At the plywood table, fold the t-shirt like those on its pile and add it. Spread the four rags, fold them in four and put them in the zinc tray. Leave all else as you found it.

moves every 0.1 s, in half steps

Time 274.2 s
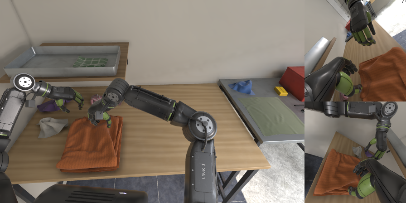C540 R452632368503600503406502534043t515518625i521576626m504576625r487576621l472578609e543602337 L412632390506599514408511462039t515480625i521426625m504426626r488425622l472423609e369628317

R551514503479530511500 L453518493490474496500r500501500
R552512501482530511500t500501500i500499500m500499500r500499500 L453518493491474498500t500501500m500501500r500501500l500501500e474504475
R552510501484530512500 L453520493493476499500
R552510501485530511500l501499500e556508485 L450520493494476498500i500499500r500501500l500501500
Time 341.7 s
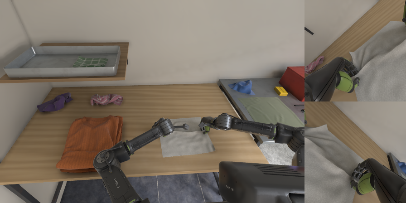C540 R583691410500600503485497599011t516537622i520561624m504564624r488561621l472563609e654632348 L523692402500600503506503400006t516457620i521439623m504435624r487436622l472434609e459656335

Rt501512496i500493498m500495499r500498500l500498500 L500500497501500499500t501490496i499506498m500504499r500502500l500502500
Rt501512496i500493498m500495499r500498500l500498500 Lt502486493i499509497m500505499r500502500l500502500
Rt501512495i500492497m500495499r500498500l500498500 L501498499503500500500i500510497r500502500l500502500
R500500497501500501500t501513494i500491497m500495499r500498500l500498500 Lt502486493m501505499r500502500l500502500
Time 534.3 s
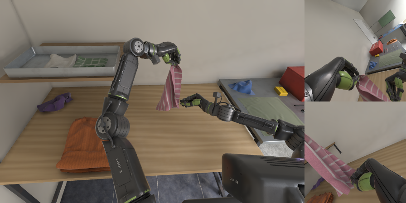C540 R546641417407534516515496599000t514541624i521549625m504550625r488551622l473553609e653631348 L531586419548583530430556457000t518454621i521441626m504447624r487450622l472448609e471606340

Rt501504499
hold
Rt500503499i500502500
Rt501511497i500496498m500495499r500496500l500496500
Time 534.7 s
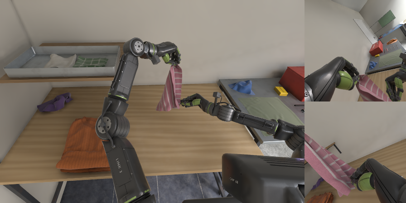C540 R546641417407534516515496599000t514541624i522549625m504550625r488551622l473553609e653631348 L531586419548583530430556457000t518454621i521441626m504447624r487450622l472448609e471606340

Rt503523492i499490496m501493498
Rt504534485i498484492m501490496l500497500
Rt505534484
Rt505531485i497484492
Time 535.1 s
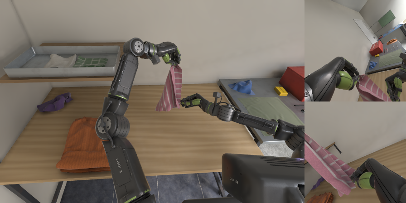C540 R546641417407534516515496599000t512548623i520550625m502549626r488547622l473549609e653631348 L531586419548583530430556457000t518454621i521441626m504447624r487450622l472448609e471606340

hold
Rt507529486i498481491
hold
Rt506526487i497483492
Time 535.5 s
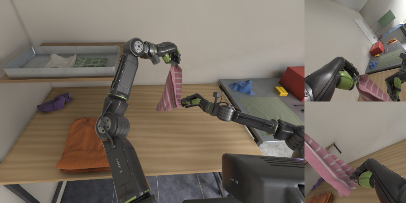C540 R546641417407534516515496599000t513552622i523549625m502549626r488547622l473549609e653631348 L531586419548583530430556457000t518454621i521441626m504447624r487450622l472448609e471606340

Rt502492502i498501500m502502499r500504500l500502500
Rt501490502i499502501l500504500
Ri501501500
Rt501496500i501498500m501499500
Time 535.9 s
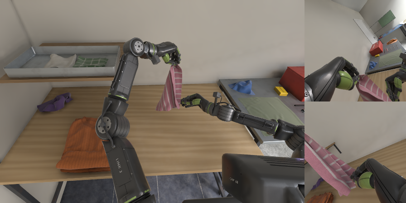C540 R546641417407534516515496599000t513550622i522552626m503551625r488550622l473552609e653631348 L531586419548583530430556457000t518454621i521441626m504447624r487450622l472448609e471606340

Rt500495500i500499500
Ri500499500
hold
Rm499501500
Rt499497500i500501500
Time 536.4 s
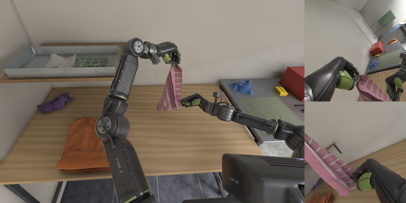C540 R546641417407534516515496599000t514548621i523550626m503549625r488551622l473553609e653631348 L531586419548583530430556457000t518454621i521441626m504447624r487450622l472448609e471606340

Ri501501500
hold
Rt499497500i501503501m500502501
Ri501504501
Rt498497500
Rt498497500i501503501
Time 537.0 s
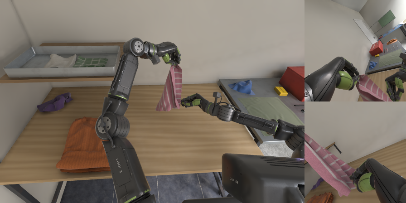C540 R546641417407534516515496599000t513547620i523548625m503549625r488551622l473553609e653631348 L531586419548583530430556457000t518454621i521441626m504447624r487450622l472448609e471606340

Rt498497500i502504501
Rt498497500m499502501
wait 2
Rm500502501
hold
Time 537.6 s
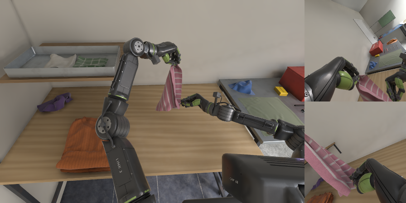C540 R546641417407534516515496599000t512545620i524548625m502551626r488551622l473553609e653631348 L531586419548583530430556457000t518454621i521441626m504447624r487450622l472448609e471606340

hold
hold
Rm500499500
hold
Rt500499501i501504501
hold
Rt500500501m501499499
Ri501504501
hold
Rt499500500
hold
Ri500503501
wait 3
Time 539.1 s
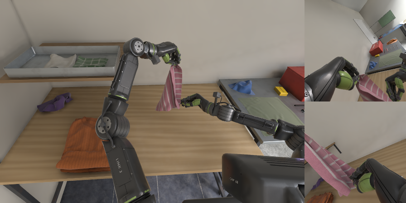C540 R546641417407534516515496599000t511545620i523549625m503551626r488551622l473553609e653631348 L531586419548583530430556457000t518454621i521441626m504447624r487450622l472448609e471606340

hold
hold
hold
Ri500501500
hold
Rm500498499
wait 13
Ri500502501
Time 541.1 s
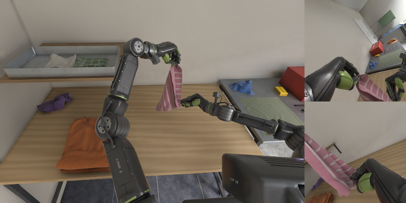C540 R546641417407534516515496599000t511545620i522547625m503551626r488551622l473553609e653631348 L531586419548583530430556457000t518454621i521441626m504447624r487450622l472448609e471606340

hold
hold
hold
hold
hold
hold
hold
Ri499499500
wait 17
Ri499499499
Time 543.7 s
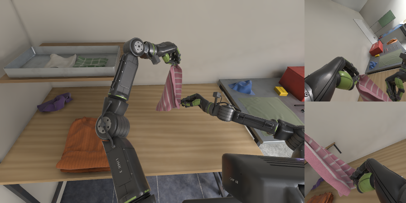C540 R546641417407534516515496599000t511545620i522549625m503551626r488551622l473553609e653631348 L531586419548583530430556457000t518454621i521441626m504447624r487450622l472448609e471606340

hold
hold
Ri500499500
hold
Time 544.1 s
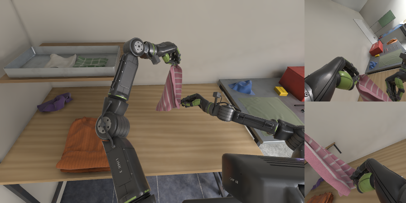C540 R546641417407534516515496599000t511545620i521549625m503551626r488551622l473553609e653631348 L531586419548583530430556457000t518454621i521441626m504447624r487450622l472448609e471606340

hold
hold
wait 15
R504498498 L501498496502498504500
R508500497500498503500m500499499 L501496496503496508500
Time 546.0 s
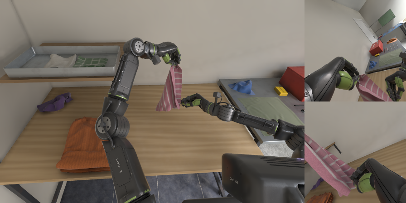C540 R546641418407534516515496599000t511545620i521549625m503551626r488551622l473553609e653631348 L531587419546583531429555457000t518454621i521441626m504447624r487450622l472448609e471606340

R513502498499498504500t500497500i500501500m500500499r500502500l500502500 L503494497506496514500
R515504498499496504500t500492501i500505501m500504500r500505500l500505500 L504496496508494518500
R515504498500496506500t500488502i500505500m499507501r500507500l500506500 L505496494510494519500
R515506498500496506500t501489502i500511501m500507500r500507500l500506500 L502496494510492519500
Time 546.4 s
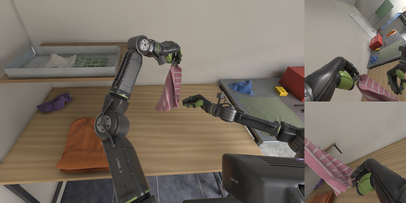C540 R549642417406530513513497599005t511536622i521553625m502557626r488556622l473558609e655633347 L531586419534586538424548456000t518454621i521441626m504447624r487450622l472448609e471603339

R515504498500496506500t501494501i500506500m501505499l500505500 L503496497508492521500
R517506499499498504500t502497501i500505500m501504499r500504500l500504500 L503496497507492519500
R517504499498498506500t502499501i500502500m501502500 L504496496507494519500
R515504498500496506500t502498501i500503500m501502500r500503500l500503500 L504496496510494519500
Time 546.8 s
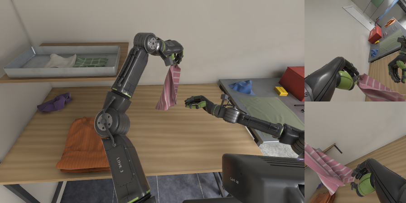C540 R553644417404527511511498599015t513531623i521560626m503561625r488561622l473563609e658634345 L531586419519588544420540455000t518454621i521441626m504447624r487450622l472448609e472599338

R515504498500496506500t501499501 L504498496510494519500
R515506498499496504500t501498501i500503500m500503500r500503500l500503500 L504498496510494519500
R515506498499496504500m500502500 L504498496508492521500
R515504498500498506500t501498500i500503500m500503500r500502500l500503500 L504496496507492519500
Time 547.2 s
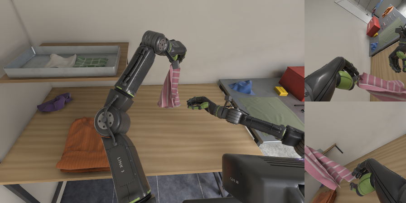C540 R556645417403523508508499600020t514529624i521563626m504564625r488564622l473566609e661635343 L531586419503586550417531452000t518454621i521441626m504447624r487450622l472448609e473596337

R515504498500498506500t501499500l500502500 L502496494508494518500m500506497
R515504498499496504500t501498500i500503500m500502500r500503500l500503500 L501498496510494519500
R515504498499496504500r500502500 L501498496508492521500e508480491
R514504496500496506500i500502500m500502500r500502500 L504498496507492519500i499521492
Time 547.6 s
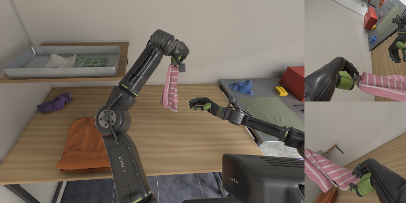C540 R559646417402519505505499600024t515527624i521567626m504566625r488567622l473569609e663635341 L531586419488582555416521450000t518454621i521441626m503448624r487450622l472448609e475593335

R511504497499498504500 L503498497508494515500
R508502500 L501498499505496510500r500501500
R503500500499498501500 L500498497503498505500t501478489l500501500
hold
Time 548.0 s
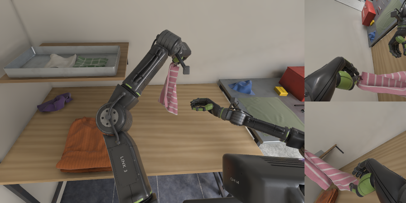C540 R561647417402517504504500600026t515527624i521567626m504567625r488568622l473569609e664635341 L532586419481579558416518448000t518455622i521441626m503448624r487451622l472449609e476591334

R497496497501500501500
Lm501506497
hold
hold
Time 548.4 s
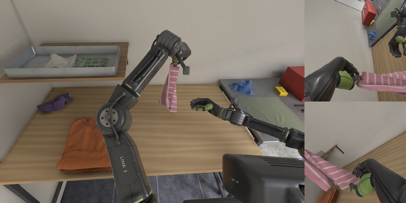C540 R561647417402517504504500600026t515527624i521567626m504567625r488568622l473569609e664636341 L532586419481579558416518448000t518455622i521441626m504448624r487451622l472449609e476591334

R500498497 Lt501477488
hold
hold
Li499521491
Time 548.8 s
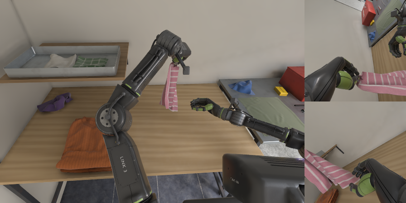C540 R561647417402517504504500600026t515527624i521567626m504567625r488568622l473569609e664636341 L532586419481579558416518448000t518454622i521441626m504448624r487451622l472449609e476591334

Lr500501500
hold
hold
hold
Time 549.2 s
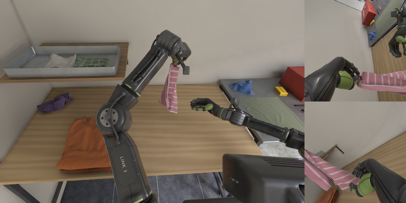C540 R561647417402517504504500600026t515527624i521567626m504567625r488568622l473569609e664636341 L532586419481579558416518448000t519454622i523441626m504450623r487452622l472449609e476591334

hold
hold
hold
hold
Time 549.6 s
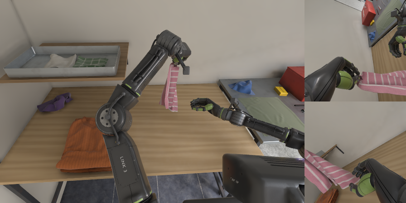C540 R561647417402517504504500600026t515527624i521567626m504567625r488568622l473569609e664636341 L532586419481579558416518448000t519454622i523441626m504450623r487452622l472449609e476591334

hold
hold
hold
hold
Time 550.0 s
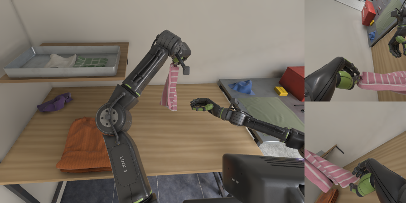C540 R561647417402517504504500600026t515527624i521567626m504567625r488568622l473569609e664636341 L532586419481579558416518448000t519454622i523441626m504450623r487452622l472449609e476591334

hold
hold
hold
hold
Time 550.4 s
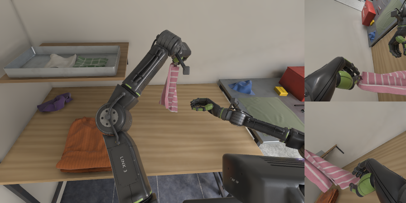C540 R561647417402517504504500600026t515527624i521567626m504567625r488568622l473569609e664636341 L532586419481579558416518448000t519454622i523441626m504450623r487452622l472449609e476591334

hold
hold
hold
hold
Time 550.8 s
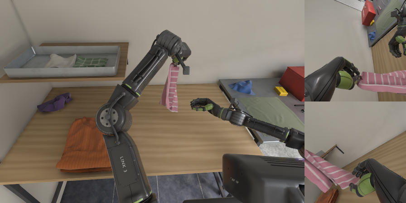C540 R561647417402517504504500600026t515527624i521567626m504567625r488568622l473569609e664636341 L532586419481579558416518448000t519454622i523441626m504450623r487452622l472449609e476591334

hold
hold
hold
hold
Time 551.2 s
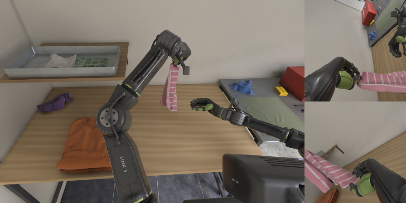C540 R561647417402517504504500600026t515527624i521567626m504567625r488568622l473569609e664636341 L532586419481579558416518448000t519454622i523441626m504450623r487452622l472449609e476591334

hold
hold
hold
hold
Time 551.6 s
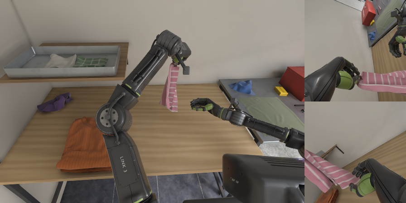C540 R561647417402517504504500600026t515527624i521567626m504567625r488568622l473569609e664636341 L532586419481579558416518448000t519454622i523441626m504450623r487452622l472449609e476591334

hold
hold
hold
hold
hold
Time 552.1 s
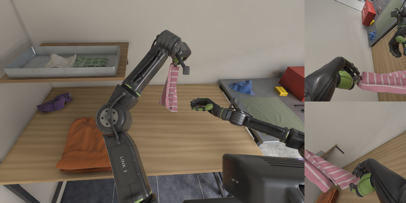C540 R561647417402517504504500600026t515527624i521567626m504567625r488568622l473569609e664636341 L532586419481579558416518448000t519454622i523441626m504450623r487452622l472449609e476591334

hold
hold
hold
hold
hold
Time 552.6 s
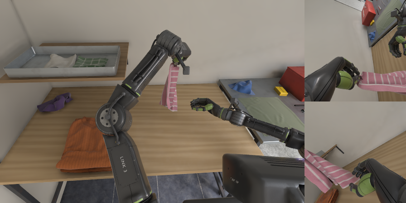C540 R561647417402517504504500600026t515527624i521567626m504567625r488568622l473569609e664636341 L532586419481579558416518448000t519454622i523441626m504450623r487452622l472449609e476591334

hold
hold
hold
hold
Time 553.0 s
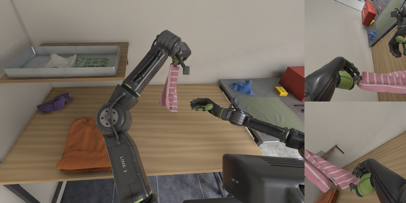C540 R561647417402517504504500600026t515527624i521567626m504567625r488568622l473569609e664636341 L532586419481579558416518448000t519454622i523441626m504450623r487452622l472449609e476591334

hold
hold
hold
hold
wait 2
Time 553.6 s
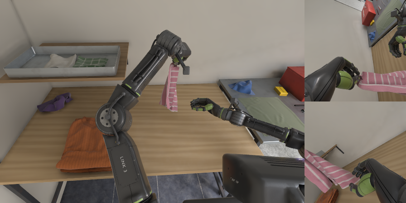C540 R561647417402517504504500600026t515527624i521567626m504567625r488568622l473569609e664636341 L532586419481579558416518448000t519454622i523441626m504450623r487452622l472449609e476591334

hold
hold
hold
hold
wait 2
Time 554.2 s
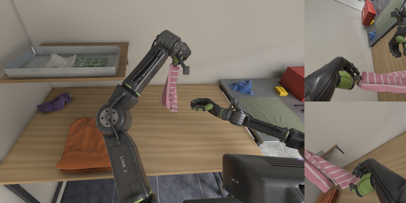C540 R561647417402517504504500600026t515527624i521567626m504567625r488568622l473569609e664636341 L532586419481579558416518448000t519454622i523441626m504450623r487452622l472449609e476591334

hold
hold
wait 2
R497498489500504497500t500499500r500501500l500501500 L500498497500498500500
R497496479500508497500t500498500i500501500m500501500 L500500497500494500500
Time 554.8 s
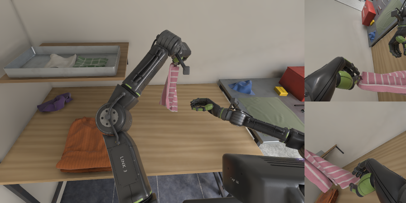C540 R561647417402518505505500600026t515527624i521567626m504567625r488568622l473570609e664637340 L532586419481579558417518448000t519454622i523441626m504450623r487452622l472449609e476591334

R500496470500514497500l500501500 L501502499500492500500
R501494466498520496500i500501500m500501500r500501500l500501500 L503504500500488500500
R498494466500522494500l500501500 L503504500500488500500
R495494466501520496500t500499501i500501500m500501500r500501500l500502500 L503504500500488500500
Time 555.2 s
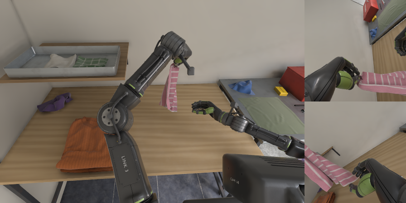C540 R561647411404521518519500598028t515525624i521568626m504569625r487569622l473571609e666647337 L532587420476580556421517441000t519454622i523441626m504450623r487452622l472449609e477590334

R492494466500520497500l500501500e496520499 L500504500500486500500
R493494469498520496500t500499500i500501500m500501500r500501500l500501500 L503504500500486500500
R493494472498520496500 L503504500500488500500
R493496475498520496500t500499500i500501500m500501500r500501500l500501500 L503504500500488500500
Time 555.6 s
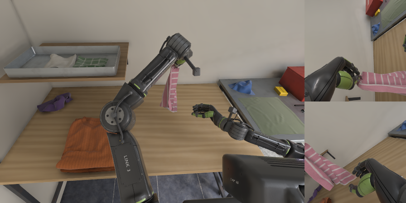C540 R560646405408524532533500594031t515524624i521569626m504570625r487570622l473572609e664651337 L533589420471580553427517434000t519454622i523441626m504450623r487452622l472449609e479589334

R492498476498520496500 L501504499500486500500
R489498477498520496500t500499500i500501500m500501500r500501500l500501500 L501504499500486500500
R483496480498520496500 L503504500501488501500
R479496481498520496500t500499500i500501500m500501500r500501500l500501500 L503504500501488501500
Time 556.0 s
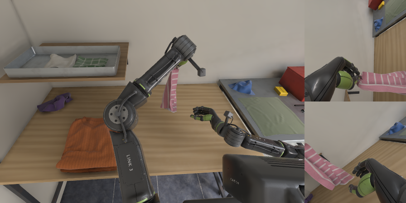C540 R558646401415527545547501588033t515523624i521571626m504571625r487571622l473573609e658654341 L533590421466580550434517427000t519454622i523441626m504450623r487452622l472449609e482588335

R476496482498520496500 L500504500500488500500
R472498483498520496500i500501500m500501500l500501500 L500504500500486500500
R466498484498520496500e435500534 L503504500501486499500
R465498485498520496500t501499500r500501500l500501500 L504504498501488499500
